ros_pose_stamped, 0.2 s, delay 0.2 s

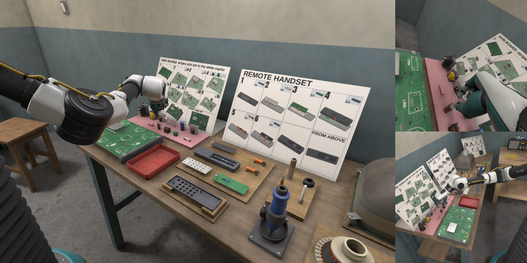R 506 -513 79, 23 0 -97, 96 17 22, 0, tips 15 36 123, 16 56 124, 6 43 74, -10 40 65, -21 39 59. Base. Camera -355 -707 465, 88 2 -48, 2 -100 0
pose: {position: {x: 0.5060, y: -0.5134, z: 0.0794}, orientation: {x: 0.642, y: 0.759, z: 0.071, w: 0.088}}
gripper: {position: 0.0000}
thumb: {thumb_x: 0.0150, thumb_y: 0.0360, thumb_z: 0.1233}
index: {index_x: 0.0161, index_y: 0.0565, index_z: 0.1243}
middle: {middle_x: 0.0061, middle_y: 0.0434, middle_z: 0.0735}
ring: {ring_x: -0.0098, ring_y: 0.0402, ring_z: 0.0654}
little: {little_x: -0.0209, little_y: 0.0392, little_z: 0.0589}
base: {forward: 0.0000, left: 0.0000, turn_left: 0.000}

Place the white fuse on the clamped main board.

pose: {position: {x: 0.4762, y: -0.5740, z: 0.0776}, orientation: {x: 0.735, y: 0.666, z: 0.123, w: 0.024}}
gripper: {position: 0.0053}
thumb: {thumb_x: 0.0146, thumb_y: 0.0322, thumb_z: 0.1243}
index: {index_x: 0.0150, index_y: 0.0615, index_z: 0.1252}
middle: {middle_x: 0.0059, middle_y: 0.0435, middle_z: 0.0748}
ring: {ring_x: -0.0099, ring_y: 0.0403, ring_z: 0.0662}
little: {little_x: -0.0209, little_y: 0.0392, little_z: 0.0597}
base: {forward: 0.0000, left: -0.0001, turn_left: 0.000}
